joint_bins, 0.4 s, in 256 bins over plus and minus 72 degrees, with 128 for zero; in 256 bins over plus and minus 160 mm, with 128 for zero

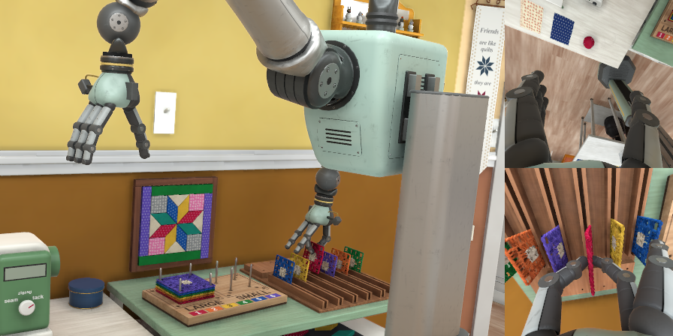R joints 45 68 -71 83 -60 -8 27, 456 -470 116, 5 8 -100, 30 95 10, 1, tips 0 -9 144, 23 91 138, 0 9 146, -23 92 138. L joints 11 124 -7 130 -71 29 -141, 342 444 484, 0 0 -100, 0 -100 0, 126, tips 0 76 145, 23 -74 147, 0 -74 147, -23 -74 147. Torso joints 930. Base. Camera -561 1167 635, 61 -78 -14, -77 -63 8

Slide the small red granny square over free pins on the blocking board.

118 151 135 154 151 135 148 0 128 128 128 128 125 130 128 128 128 128 124 131 127 128 128 128 128 128 128 255 128 128 128 128 128 128 128 128 128 128 128 128 128 128 128 128
